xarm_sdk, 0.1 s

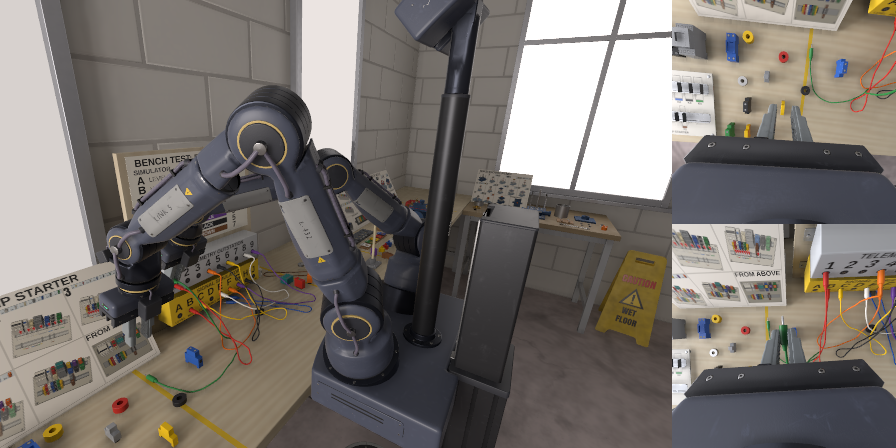R 537 247 280, 44 3 -90, 6 -100 -1, 11. L 426 399 254, 26 0 -97, 0 -100 0, 20. Base. Camera -167 678 679, 47 -82 -32, -86 -51 4
right.set_servo_cartesian([536.7, 247.3, 279.9, -179.6, -26.1, 3.3])
right.set_gripper_position(83)
left.set_servo_cartesian([426.1, 399.5, 253.9, -179.8, -15.0, -0.1])
left.set_gripper_position(155)
base.move(0.0, 0.0, 0.0)

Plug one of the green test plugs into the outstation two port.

right.set_servo_cartesian([498.7, 213.7, 293.1, -180.2, -25.1, -3.8])
right.set_gripper_position(0)
left.set_servo_cartesian([433.8, 393.3, 247.0, -179.7, -15.2, 0.1])
base.move(0.2, 0.0, 0.0)
